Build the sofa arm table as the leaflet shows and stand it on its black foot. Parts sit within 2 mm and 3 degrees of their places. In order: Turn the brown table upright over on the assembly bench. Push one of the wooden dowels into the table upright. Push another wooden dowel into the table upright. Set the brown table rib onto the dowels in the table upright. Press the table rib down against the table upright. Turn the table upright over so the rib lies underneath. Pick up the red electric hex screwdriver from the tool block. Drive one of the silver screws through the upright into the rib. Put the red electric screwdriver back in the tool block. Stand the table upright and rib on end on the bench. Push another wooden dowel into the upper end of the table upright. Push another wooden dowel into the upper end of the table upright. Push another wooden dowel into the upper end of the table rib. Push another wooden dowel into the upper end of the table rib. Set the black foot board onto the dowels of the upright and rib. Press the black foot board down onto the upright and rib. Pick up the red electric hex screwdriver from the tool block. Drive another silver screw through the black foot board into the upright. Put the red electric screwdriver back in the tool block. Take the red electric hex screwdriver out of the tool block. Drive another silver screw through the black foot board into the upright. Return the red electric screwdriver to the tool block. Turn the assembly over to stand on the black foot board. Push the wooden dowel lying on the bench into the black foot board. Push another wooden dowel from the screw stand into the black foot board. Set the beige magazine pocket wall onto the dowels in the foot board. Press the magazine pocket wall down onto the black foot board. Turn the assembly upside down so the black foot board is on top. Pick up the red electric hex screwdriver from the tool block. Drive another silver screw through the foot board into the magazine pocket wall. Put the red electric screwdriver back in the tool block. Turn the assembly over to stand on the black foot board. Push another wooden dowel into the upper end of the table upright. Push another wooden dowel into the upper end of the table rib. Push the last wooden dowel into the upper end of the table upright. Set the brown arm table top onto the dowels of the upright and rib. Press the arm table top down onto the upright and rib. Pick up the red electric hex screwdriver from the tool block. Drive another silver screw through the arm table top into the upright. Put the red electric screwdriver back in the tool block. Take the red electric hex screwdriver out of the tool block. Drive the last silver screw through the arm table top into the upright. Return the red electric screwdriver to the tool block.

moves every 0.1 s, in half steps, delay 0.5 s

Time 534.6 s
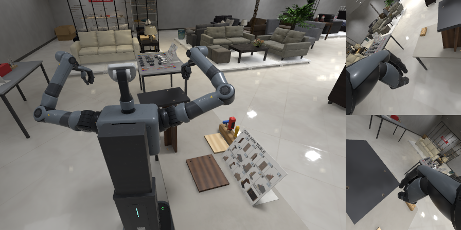C533 R521617551500600500437500577010t517534623i525560625m506560625r486561621e566601456 L352617538500600500449500414010t517467624i525440624m506440624r486439621e319632459

R500526500e502546509 L500528500e501532504
R500516500e501530506 L500518500e502520502
R500508500
L500502498
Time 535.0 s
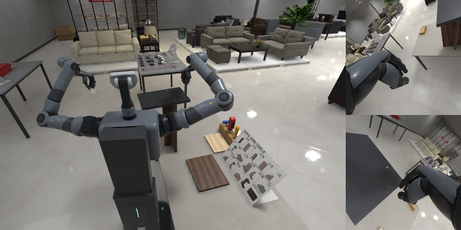C533 R521625551500600500437500577010t517534623i525560625m506560625r486561621e566608456 L352625538500600500449500414010t517467624i525440624m506440624r486439621e319639459

hold
hold
hold
E499500
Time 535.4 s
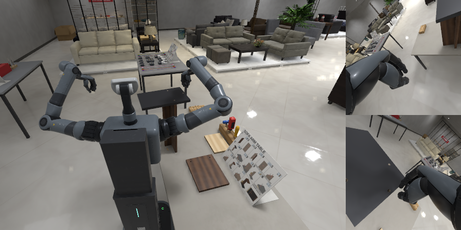C533 R521630551500600500437500577010t517534623i525560625m506560625r486561621e566617457 L352630539500600500449500414010t517467624i525440624m506440624r486439621e319645459

E487497
E462491
E430482
E398474
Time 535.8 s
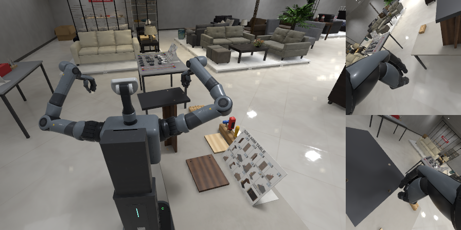C533 R521630551500600500437500577010t517534623i525560625m506560625r486561621e566617457 L352630538500600500449500414010t517467624i525440624m506440624r486439621e319646459

E373468
E358464
E353463
E361465
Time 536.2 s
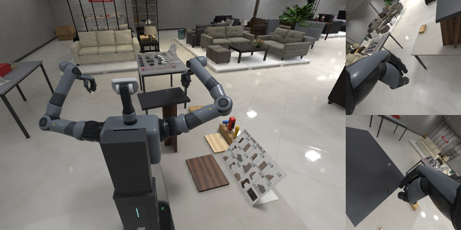C533 R521630551500600500437500577010t517534623i525560625m506560625r486561621e566617457 L352630538500600500449500414010t517467624i525440624m506440624r486439621e319646459

E379469
E408476
E443485
hold
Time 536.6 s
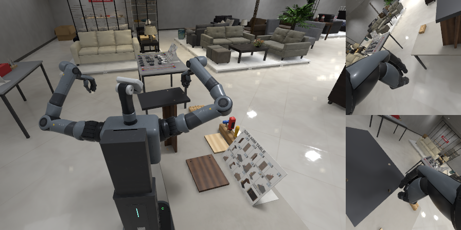C533 R521630551500600500437500577010t517534623i525560625m506560625r486561621e566617457 L352630538500600500449500414010t517467624i525440624m506440624r486439621e319646459

hold
hold
hold
hold
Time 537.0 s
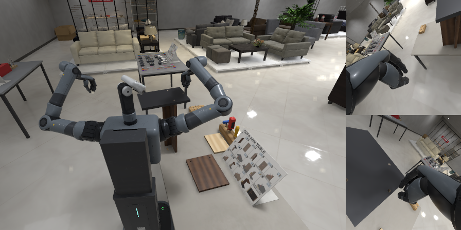C533 R521630551500600500437500577010t517534623i525560625m506560625r486561621e566617457 L352630538500600500449500414010t517467624i525440624m506440624r486439621e319646459

hold
R536524504500504500500t500498500i500502500m500501500r500501500
R573548508500510500500t500493500i501507500m500507500r499507500
R588556506500512500500t500487500i501512500m500512500r499511500
R588554506501512498500t500483500i502516500m500517500r499512500
R586556509501512498500t500482500i502518500m500518500r499513500
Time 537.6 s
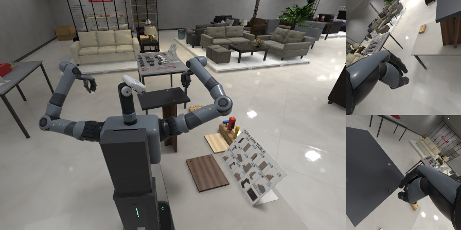C533 R521630551500600500437500577010t517534623i525560625m506560625r486561621e566617457 L352630538500600500449500414010t517467624i525440624m506440624r486439621e319646459

R585558511500512500500t500484500i502516500m500516500r499515500
R586556509500512500500r499513500
R587556508501512498500
R586556507499512497500
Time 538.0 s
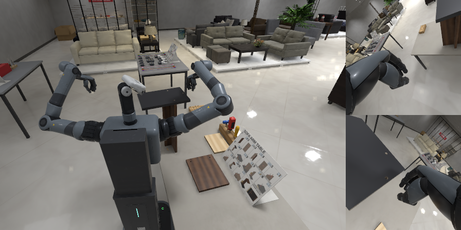C533 R533639552499600499441500581022t517528623i525566625m506566625r486567621e564610449 L352630538501600500449500414010t517467624i525440624m506440624r486439621e319646459

R586556507498510499500
R585558508500510500500
R585558508501512498500
R586556507501512498500
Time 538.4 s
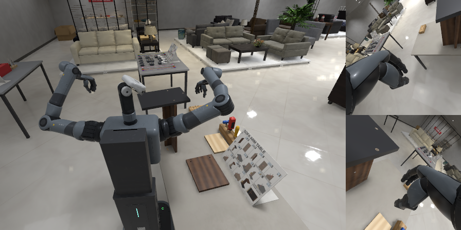C533 R555653554499600500450500586062t517508624i527586625m506587625r484585621e563609447 L352630538501600500449500414010t517467624i525440624m506440624r486439621e319646459

R586556507501512498500
R585556508501512498500
R586558509498512499500
R585558508498512499500
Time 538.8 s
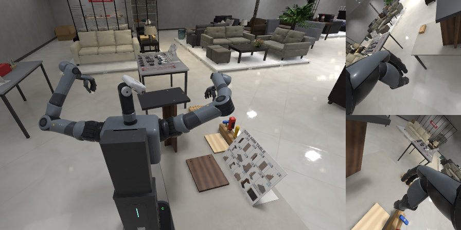C533 R571663556499600499456500590064t517506624i527587625m506587625r484587621e565612450 L352630538501600500449500414010t517467624i525440624m506440624r486439621e319646459

R586558507501512498500
R586556507501512498500
R581556506501512498500
R561556505501508498500
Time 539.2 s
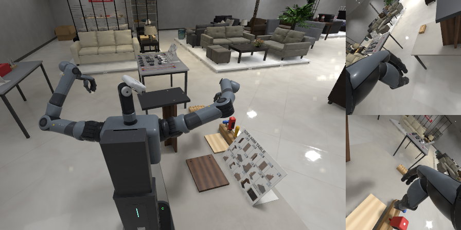C533 R590676558500600500464500593064t517506624i527587625m506587625r484587621e567619456 L352630538501600500449500414010t517467624i525440624m506440624r486439621e319646459

R540552504499506497500
R519530503
R504508500
R501498498500500500500
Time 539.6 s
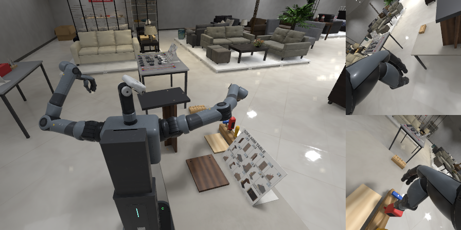C533 R609688560499600500472500596064t517506624i527587625m506587625r484587621e569632465 L352630538501600500449500414010t517467624i525440624m506440624r486439621e319646459

hold
hold
R499500502
hold
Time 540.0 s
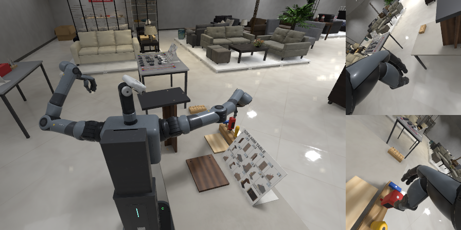C533 R619699561500600500477500597064t517506624i527587625m506587625r484587621e567641475 L352630539500600500449500414010t517467624i525440624m506440624r486439621e319646459

R501504498500502500500
R504514493500504500500
R505524492500504500500
R507530493500504500500
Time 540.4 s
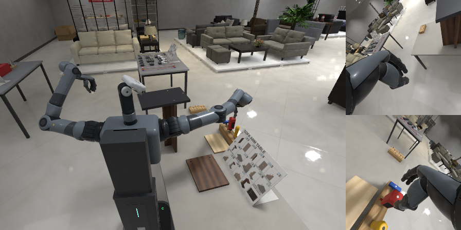C533 R619699561500600500477500597064t517506624i527587625m506587625r484587621e567642475 L352630538500600500449500414010t517467624i525440624m506440624r486439621e319646459

R505534496
R501536498
R498538499
R501540498
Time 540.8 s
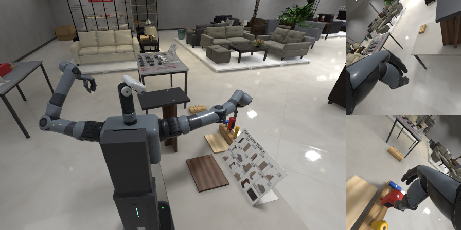C533 R619701560500600500479500598064t517506624i527587625m506587625r484587621e567642474 L352630538500600500449500414010t517467624i525440624m506440624r486439621e319646459

R501540498
R500538500
R500538500
R500540500
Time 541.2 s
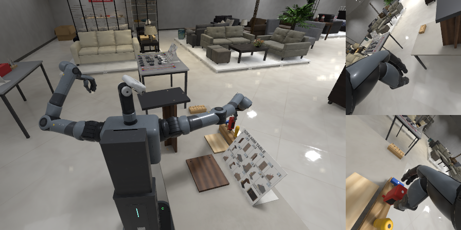C533 R620708559500600500480500598064t517506624i527587625m506587625r484587621e567646475 L352630538500600500449500414010t517467624i525440624m506440624r486439621e319646459

R498530499
R498514499
hold
R500500500
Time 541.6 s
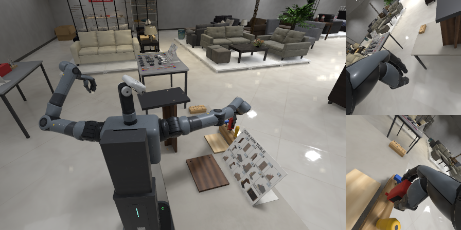C533 R620717559500600500480500598064t517506624i527587625m506587625r484587621e565651478 L352630538500600500449500414010t517467624i525440624m506440624r486439621e319646459

Rt500506500i500496500m500495500r500495500
hold
Rt500506500i500496500m500495500
Rt500505500i500495500m500495500r500495500
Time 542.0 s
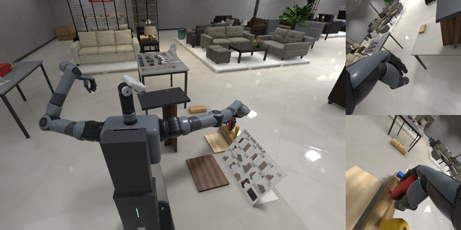C533 R620722559500600500480500598064t517506624i527587625m506587625r484587621e564653479 L352630539500600500449500414010t517467624i525440624m506440624r486439621e319646459

Rt500504500m500495500r500495500
Rt500504500i500495500m500495500r500495500
Rt500503500i500495500m500495500r500495500
Rt500504500i500495500m500495500r500495500
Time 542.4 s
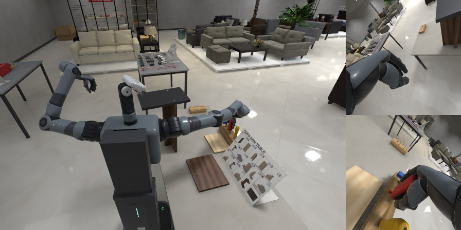C533 R620722559500600500480500598056t517511624i527584625m506583625r484583621e564653479 L352630538500600500449500414010t517467624i525440624m506440624r486439621e319646459

Ri500495500m500495500r500495500
Rt500504500i499494500m500498500r500494500
Rt500499500i499494500m500501500r500494500
Rt501518497i499491498m500495499r500496500
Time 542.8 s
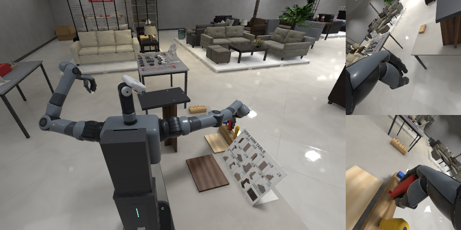C533 R620722559500600500480500598046t517516624i526579625m506578625r485578621e564653479 L352630538500600500449500414010t517467624i525440624m506440624r486439621e319646459

Rt504536488i499481494m500489496
Rt506550478i498474490m500484495
Rt506547479i498473491r500493498
Rt507547479i498470490m500482495r501491497
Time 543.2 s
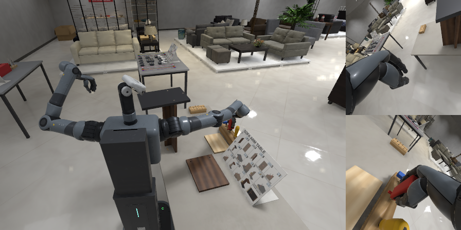C533 R620722559500600500480500598040t517518624i526574625m506574625r485572621e564653479 L352630538500600500449500414010t517467624i525440624m506440624r486439621e319646459

Rm500482494
Rt508547478
hold
R500494500
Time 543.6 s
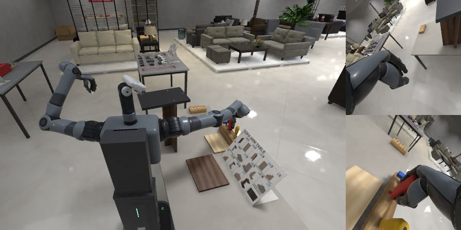C533 R620722559500600500480500598036t516521623i526573625m506574624r485569621e564653479 L352630538500600500449500414010t517467624i525440624m506440624r486439621e319646459

R500486500
R502474501
R500460500
R500446500
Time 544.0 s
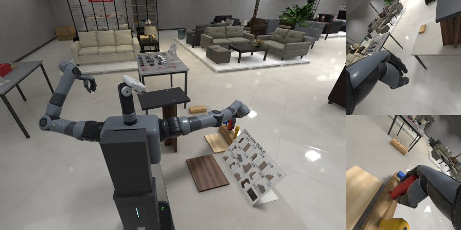C533 R620722559500600500480500598035t516521623i526573625m506574625r486566620e564653479 L352630538500600500449500414010t517467624i525440624m506440624r486439621e319646459

R498444499e510464480
R500444500m500482494r500495499e510466485
R500448500e507474488
R500446500e504476490
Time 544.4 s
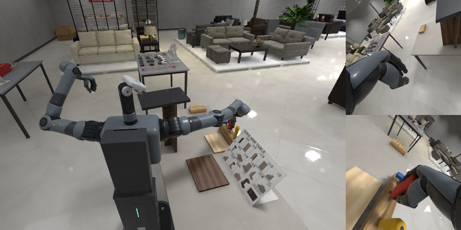C533 R620719559500600499480500598035t516522623i526573625m506574625r486566620e565652478 L353630539500600500449500414010t517467624i525440624m506440624r486439621e319646459

R500440500e501472491 Le498504503
R498450499
R498474499
hold
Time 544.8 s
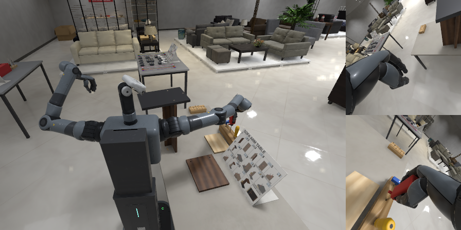C533 R620708559500600500480500598035t516522623i526573625m506574625r486566620e567645475 L352630538500600500449500414010t517467624i525440624m506440624r486439621e319646459

R500498500
hold
R498494499 L498498499
R498488499 L498492499
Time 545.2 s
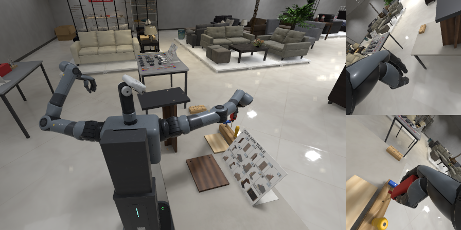C533 R620697559500600500480500598035t516522623i526573625m506574625r486566621e568640473 L352630538500600500449500414010t517467624i525440624m506440624r486439621e319646459

R498480499e500480496 L498482499e500482500
R499470497e501468498 L498474499e498472499
R501462498e501460498 L499466497e499464497
R501456498e501458498 L499460497e500460500
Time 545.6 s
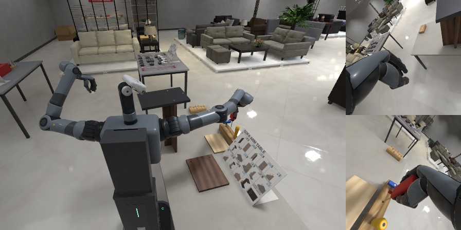C533 R620697559500600500480500598035t516522623i526573625m506574625r486566621e568640473 L352630539500600500449500414010t517467624i525440624m506440624r486439621e319646459

R498448499e501452498 L498450499e500452500
R498442499e500450496 L498446499e501448503
R500444500e501450498 L498448499e501450503
R500450500t509547477e501452498 L498452499e502454501
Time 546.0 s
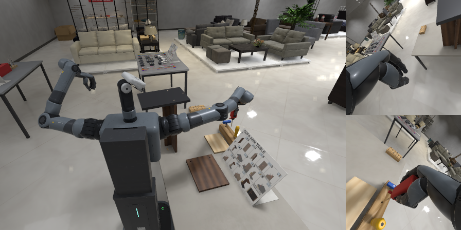C533 R620692559500600500480500598035t516522623i526573625m506574625r486566621e568634473 L352624538500600500449500414010t517467624i525440624m506440624r486439621e319640459

R498454499e501454498 L498456499e500456500
R498452499e501454498 L498454499e500454500
R498452499e501454498 L498456499e500456500
R500452500e501454498 L498456499e500456500
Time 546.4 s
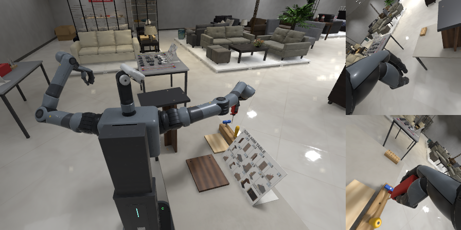C533 R620681559500600500480500598035t516522623i526573625m506574625r486566621e568626473 L352614538500600500449500414010t517467624i525440624m506440624r486439621e320632460

R500452500e501454498 L498456499e500456500
R498452499e501454498 L498456499e500456500
R498452499e501454498 L498456499e500456500
R501452498t506547478i497469489r500496499e501454498 L498456499e500456500
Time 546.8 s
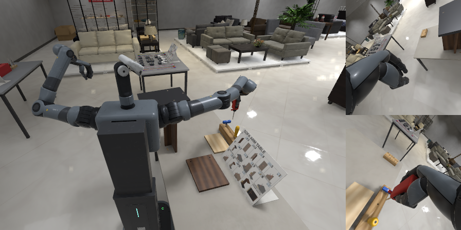C533 R620671559500600500480500598035t518522623i526573625m506574625r486565621e568616472 L352604539500600500449500414010t517467624i525440624m506440624r486439621e320621460

R501454498e501454498 L498456499e500456500
R498452499e501452498 L498454499e500454500
R498452499e501452498 L498454499e500454500
R500450500e501454498 L499454497e500454500
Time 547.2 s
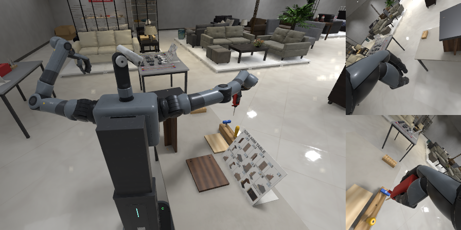C533 R620660559500600500480500598035t518522623i526574625m506574625r486565620e568604472 L352593539500600500449500414010t517467624i525440624m506440624r486439621e320609460

R498452499t505547478r500497500e501454498 L499456497e500456500
R498452499e501452498 L498454499e500454500
R500452500e501454498 L498456499e500456500
R500452500m500481493r500499500e501454498 L498456499e500456500
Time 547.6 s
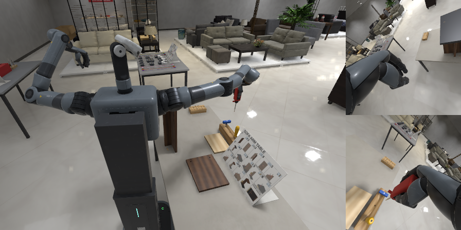C533 R620650559500600500480500598035t518522623i526573625m506574625r486565621e568594472 L352583539500600500449500414010t517467624i525440624m506440624r486439621e320599460

R498456499e501456498 L498458499e499458497
R498458499e501456498 L498462499e499460497
R498466499e500462500 L498470499e499466494
R498476499e500474500 L498480499e497476498
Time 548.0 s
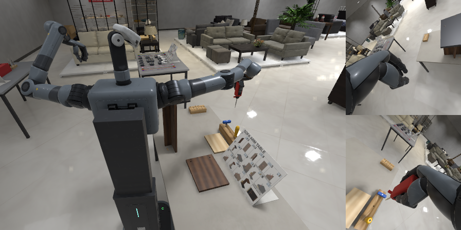C533 R620640559500600500480500598035t517522623i526573625m506574625r486566621e568584473 L352573539500600500449500414010t517467624i525440624m506440624r486439621e320589460

R500486500e501486498 L498488499
R500492500e499494497 Le499496502
hold
hold
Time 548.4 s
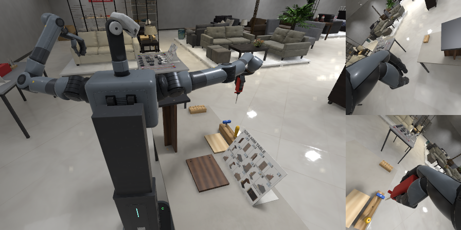C533 R620633559500600500480500598035t517522623i526573625m506574625r486567622e568577473 L352565539500600500449500414010t517467624i525440624m506440624r486439621e320582460

hold
Re498500499 Le497498501
hold
hold
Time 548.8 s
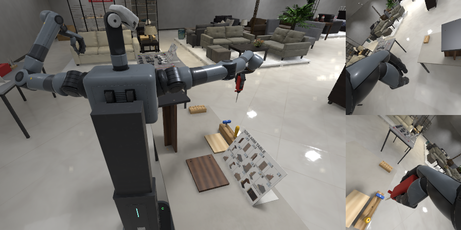C533 R620631559500600499480500598035t517522623i526573625m506574625r486567622e568573473 L352564539500600500449500414010t517467624i525440624m506440624r486439621e320579459

B500500498
B500500490
B500500477
R502496497 L503500499 B500500462
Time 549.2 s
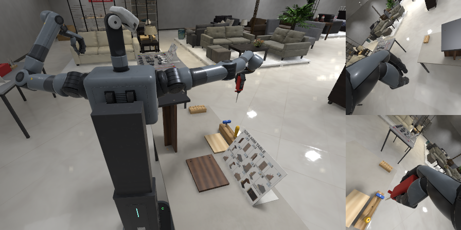C533 R621631559500600500480500598035t517522623i526573625m506574625r486567622e568573473 L352563539500600500449500414010t517467624i525440624m506440624r486439621e319579459

B500500450
R505500496 B500500440
R504500496502502501500 B500500433
L501498498 B500500428
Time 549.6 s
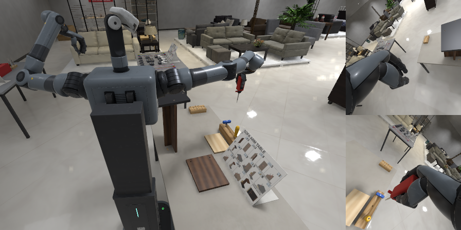C533 R624630554500600499483501598035t517522623i526573625m506574625r486567622e569573469 L355563541501600500446500416010t517467624i525440624m506440624r486439621e321579463

R498494495 L499498497 B500500426
R497494497 B500500426
B500500428
B499500432
